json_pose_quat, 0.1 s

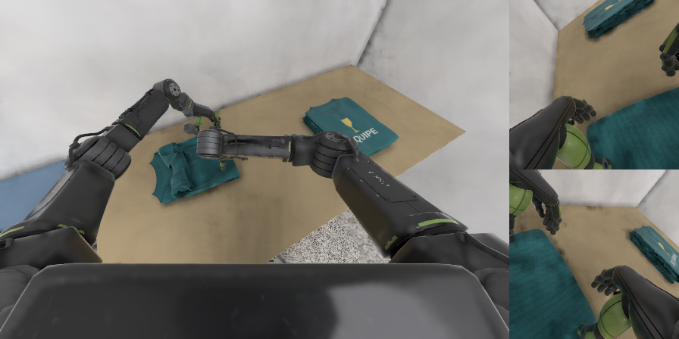R 467 92 71, -1 15 -99, 82 -57 -9, 64, tips 15 7 124, 21 87 125, 4 87 125, -13 87 122, -27 89 109. L 628 200 67, -12 4 -99, -61 79 11, 75, tips 14 -2 124, 21 -92 126, 4 -92 126, -13 -93 121, -27 -92 108. Base. Head 0 57. Camera 94 2 598, 54 0 -84, 0 -100 0
{"right": {"position": [0.467, 0.092, 0.071], "rotation": [0.067, -0.886, -0.458, -0.030], "gripper": 0.064, "thumb": [0.015, 0.007, 0.124], "index": [0.021, 0.087, 0.125], "middle": [0.004, 0.087, 0.125], "ring": [-0.013, 0.087, 0.122], "little": [-0.027, 0.089, 0.109]}, "left": {"position": [0.628, 0.200, 0.067], "rotation": [0.050, 0.324, -0.944, -0.040], "gripper": 0.075, "thumb": [0.014, -0.002, 0.124], "index": [0.021, -0.092, 0.126], "middle": [0.004, -0.092, 0.126], "ring": [-0.013, -0.093, 0.121], "little": [-0.027, -0.092, 0.108]}, "base": [0.000, 0.000, 0.000], "head": [0.001, 1.001]}

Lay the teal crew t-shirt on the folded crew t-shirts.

{"right": {"position": [0.468, 0.092, 0.065], "rotation": [0.067, -0.892, -0.447, -0.031], "thumb": [0.015, 0.008, 0.124], "index": [0.021, 0.086, 0.125], "middle": [0.004, 0.086, 0.125], "little": [-0.028, 0.090, 0.109]}, "left": {"position": [0.628, 0.201, 0.063], "rotation": [0.048, 0.318, -0.946, -0.042], "thumb": [0.015, -0.002, 0.124], "index": [0.021, -0.091, 0.126], "ring": [-0.013, -0.092, 0.121], "little": [-0.027, -0.094, 0.107]}, "head": [-0.001, 1.001]}
